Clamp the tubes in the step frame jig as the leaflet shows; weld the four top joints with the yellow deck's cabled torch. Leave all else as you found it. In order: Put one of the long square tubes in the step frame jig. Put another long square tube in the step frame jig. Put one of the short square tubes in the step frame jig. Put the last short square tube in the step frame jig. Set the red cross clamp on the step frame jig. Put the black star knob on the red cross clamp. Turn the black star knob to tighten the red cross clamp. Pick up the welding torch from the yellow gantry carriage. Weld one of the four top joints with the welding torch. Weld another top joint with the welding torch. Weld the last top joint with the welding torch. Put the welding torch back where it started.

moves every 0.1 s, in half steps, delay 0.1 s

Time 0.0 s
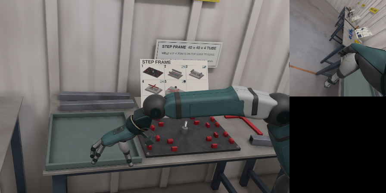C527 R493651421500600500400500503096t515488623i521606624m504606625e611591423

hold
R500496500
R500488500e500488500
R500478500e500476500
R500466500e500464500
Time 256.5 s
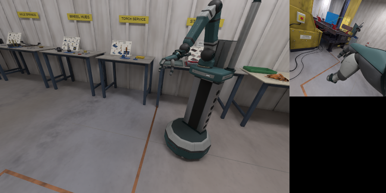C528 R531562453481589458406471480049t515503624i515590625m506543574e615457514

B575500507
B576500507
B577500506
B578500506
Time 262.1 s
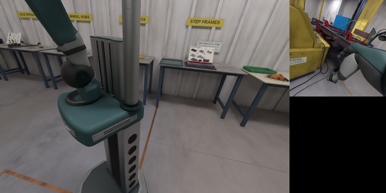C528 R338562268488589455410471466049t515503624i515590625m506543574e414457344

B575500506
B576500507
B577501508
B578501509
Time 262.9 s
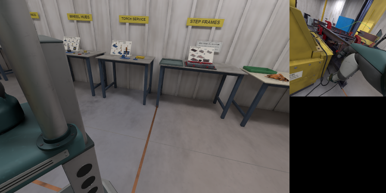C528 R299562221489589455412470463049t515503624i515590625m506543574e370457297

B578501509
B577500507
B576500507
B575501509
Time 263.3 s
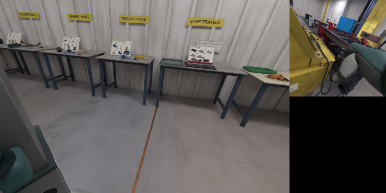C528 R280562195490589455413470461049t515503624i515590625m506543574e348457272

B573501509
B571500507
B569500506
B567500507
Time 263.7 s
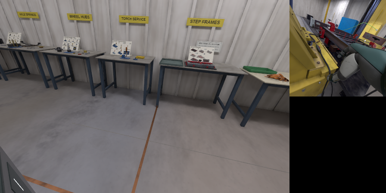C528 R260562167491589455414471459049t515503624i515590625m506543574e329457249

B564501507
B561501507
B558500506
B555500504
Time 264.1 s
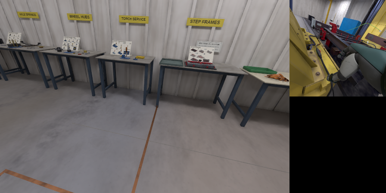C528 R246562146492589455415471457049t515503624i515590625m506543574e313457229

B552500505
B548500506
B544500505
B540500505
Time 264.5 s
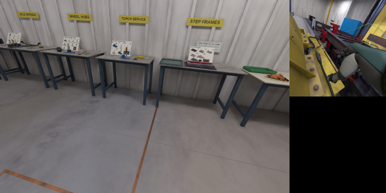C528 R236562132493589454415471456049t515503624i515590625m506543574e300457213

B536500504
B532500504
B528500503
B523500503
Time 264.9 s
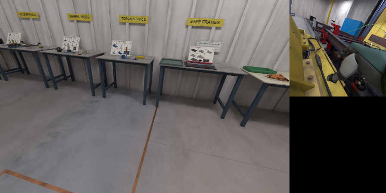C528 R228562120493589454416471455049t515503624i515590625m506543574e292457202

B519500502
B514500501
B510500501
hold
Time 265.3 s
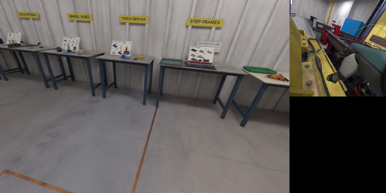C528 R225562114494589454416471455049t515503624i515590625m506543574e288457197

hold
hold
hold
hold
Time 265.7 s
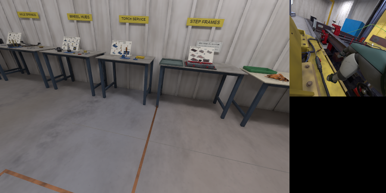C528 R225562114494589454416471455049t515503624i515590625m506543574e288457197

hold
Rt500498500i501503500m499500505
Rt500493500i503508500m499505523
Rt500488500i505511500m498528544
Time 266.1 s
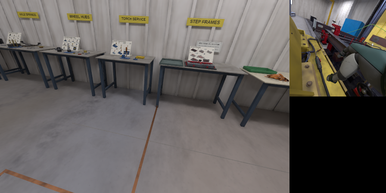C528 R225562114494589454416471455058t515498624i517596625m506545591e288457197

Rt501488499i505511499m498551543
Rt501492499i503507499m498556524
Rm501530506
Rm501516499
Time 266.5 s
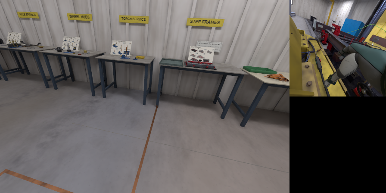C528 R225562114494589454416471455096t516488623i521605624m503600626e288457197

R500500500
R499502497t500506501i500493501m500493499
R491514485498502496500t500516501i500488501m500488500
R481530470495504492500t499515501m500488500
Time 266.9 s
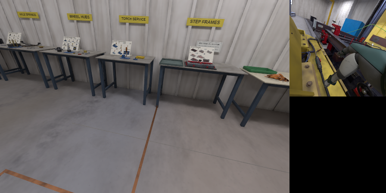C528 R224564112495588453415472456081t516499624i521594627m504595625e286458195

R469548451491508488500t499512500i500493498
R462560439489510484500i500494499m500495500
R457568432489510484500t500503500i500496500m500495500
R457568429489512484500t500504500m500499500
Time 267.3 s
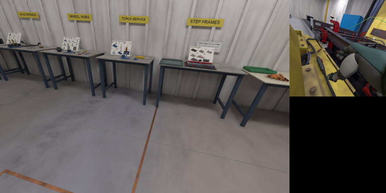C528 R216576099501585448409479463066t515507624i521588625m504588625e275466181

R457570429487512483500t501509500i500496500m500498500
R456570431487512483500t500503500i500498500
R456570431487512483500t500497500i501500500
R454570430488512481500
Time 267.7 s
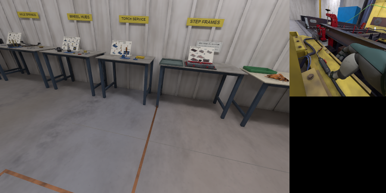C528 R208591083507580440404488473062t515510624i521586626m504587625e264480166

R454570430488514481500i500501500
R453570431487514483500
R456570431489512484500
R456568431489512484500
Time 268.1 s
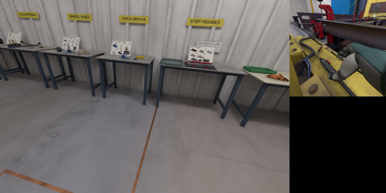C528 R199605068512574434402500482064t515508624i521586626m504587625e256498155

R456566431489514484500
R459562437489512484500
R467552451491510488500
R473536467494508491500
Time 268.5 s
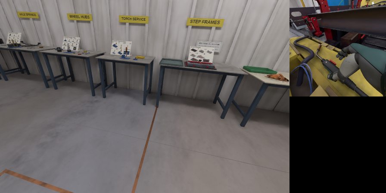C528 R192617056514569428401509490064t515508624i521586626m504587625e252517148

R484516483
R493504496
hold
hold
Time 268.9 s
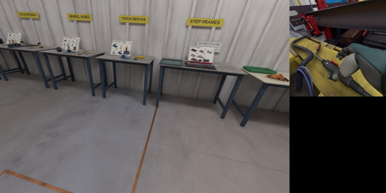C528 R191619054514568428401510491064t515508624i521586626m504587625e251521147

hold
hold
hold
R498498499
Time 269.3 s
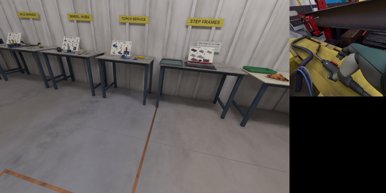C528 R191619054513568428401510491064t515508624i521586626m504587625e251521147

hold
hold
R499504502
R499516502
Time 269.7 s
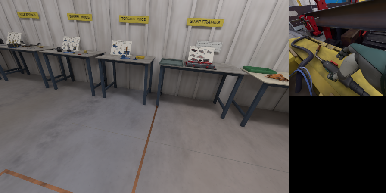C528 R191619054513568428401510491064t515508624i521586626m504587625e251521147

R499532502
R500542500
R500544500
R500544500
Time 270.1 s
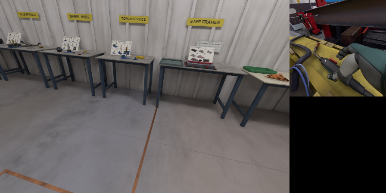C528 R191626054513568428401510491064t515508624i521586626m504587625e250528146

R499544502
R499544502
R499538502
R499522502
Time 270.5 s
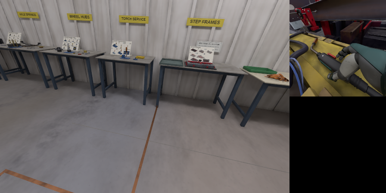C528 R191636054513568428401510491064t515508624i521586626m505586625e250536146

hold
hold
Rt500505500i500496500m499495500
hold
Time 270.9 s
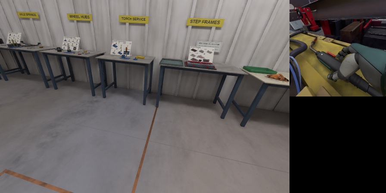C528 R190636054513568427401510491062t515508624i521585626m505585625e250537146

Rt500505500i500495500m499495500
Rt500504500i500495500m499495500
Rt500504500i500495500m499495500
Rt500504500i500495500m499495500
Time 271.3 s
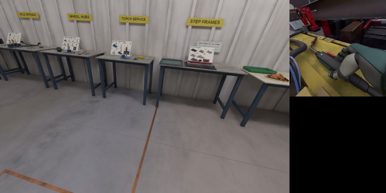C528 R190636055513568428401510491050t515514624i521579626m504579625e250537146

Rt500504500i500495500m500495500
Rt500499500i500495500m500495500
Ri500494500m500496500
Ri500499500m500496501
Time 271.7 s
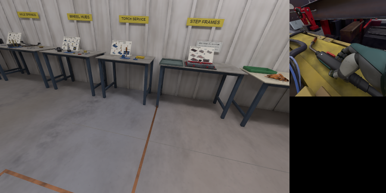C528 R190636055513568428401510491044t515515624i521574626m504574625e250537146

Rm500496501
Rm500495500
Rt500501500i500498500m500499500
Rt501512498i500491498m500496498
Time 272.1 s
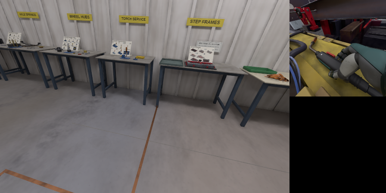C528 R190636055513568428401510491043t515515624i521574626m505571626e250537146

Rt501524495i500484496m500493497
Rt502531492i500480494m500489496
Rt501522496i500485497m500492498
Ri499485496
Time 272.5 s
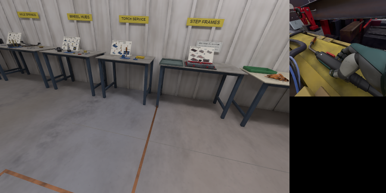C528 R190636055513568428401510491038t516518624i521572625m505570625e249537146

Rt501525494i499483495m500491497
Rt502528493i499481495m500490497
Rt501521496i500486497m500492498
Rt501522495i500485496m500492497
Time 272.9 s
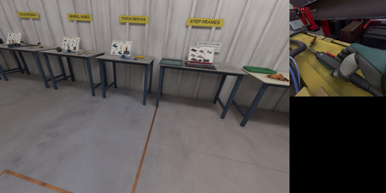C528 R190636055513568428401510491038t515518624i521572625m504570625e249537146

Rt501519497i500487497m500493498
hold
Rt501522495i499485496m500492497
R502498497t502525494i499483496m500491497
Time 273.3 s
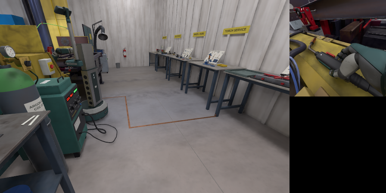C525 R040634785440568458450510586038t515518624i521572625m504570625e148534770

R498494497t502524495i499484496
R498490497t501519497i500487497m500493498
R499484496t502520496i500485497
R499476496504496502500t502523495i500483496m501491497
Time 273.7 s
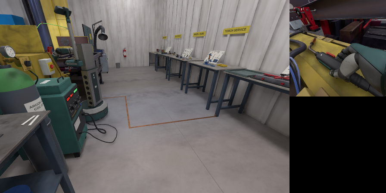C525 R040633785440568457450510586038t515518624i520572625m504570625e148533770

R499472496509494503500t503526493i500482495m501490496
R498470497513492506500t503528493i500481494
R497468495513492506500t504528493
R495476496508494504500i500482495
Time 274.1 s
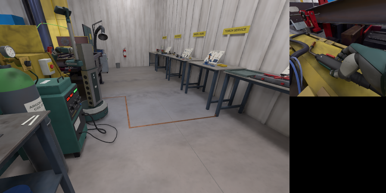C525 R041628785441570460446502584037t514518624i520571625m504569625e148529770

hold
hold
hold
hold
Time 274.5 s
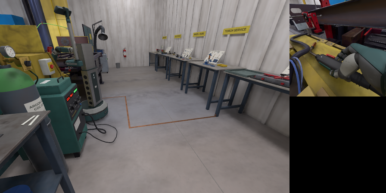C525 R041628786441570460445501584037t514518624i520571625m504569625e148528770

R502480496499500506500
R511470498497502507500
R512460497496504508500
R511458495497504509500
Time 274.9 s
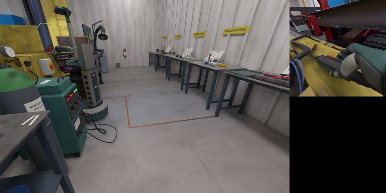C525 R043623786437567460447502585036t514518624i520570625m504569625e149524770

R510454493497502509500
R512448492497502509500
R511448491496502512500t505528492m500492498
R507454488495502511500
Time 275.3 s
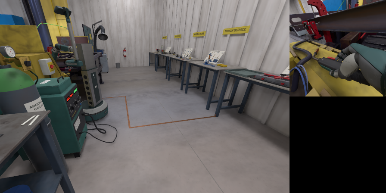C525 R046614786432562460450500586036t515519624i520571625m504569625e151516770

R500470486497500507500
hold
R498494494
hold
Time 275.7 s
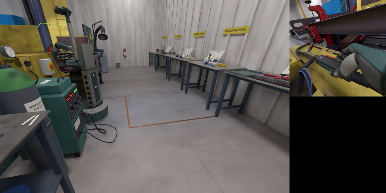C525 R046612785431561460450500587035t515519624i520571625m504568625e151514770

R496492498
R497494495
hold
hold
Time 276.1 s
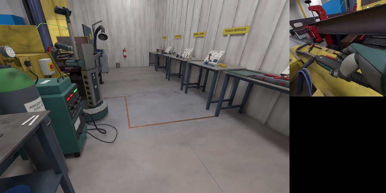C525 R046613785431560460450500587035t515519624i520571625m504568625e151514770

hold
hold
hold
hold
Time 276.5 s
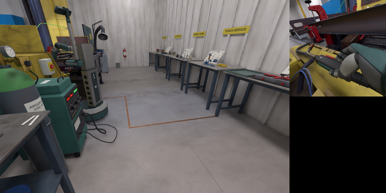C525 R046613785431560460450500587035t515519624i520571625m504568625e151514770

hold
hold
hold
hold
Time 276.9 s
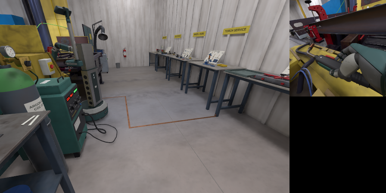C525 R046613785431560460450500587035t515519624i520571625m504568625e151514770

R493508500500500500500
R487524502501500497500
R481538500
R479538497499498498500
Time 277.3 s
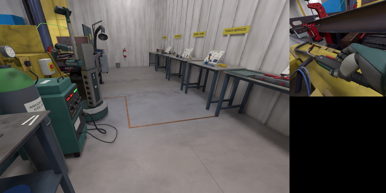C525 R045618785432562460450501586035t515519624i520571625m504568625e150519770

R478538495499498498500
R479534497
R483530497500498500500
R488526496
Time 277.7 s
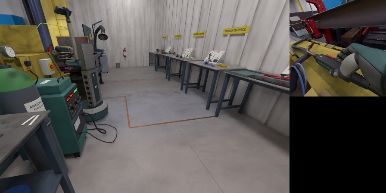C525 R041627785433562459450503586035t516519624i520571625m504568625e148528770

R492524496
R495524496
R494514494t500528492m500494498
hold
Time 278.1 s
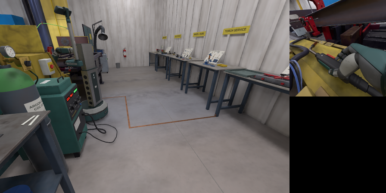C525 R041631786433562459450503586035t517519624i520571625m504568625e148533770

R497496492500498500500
hold
R496494498
hold
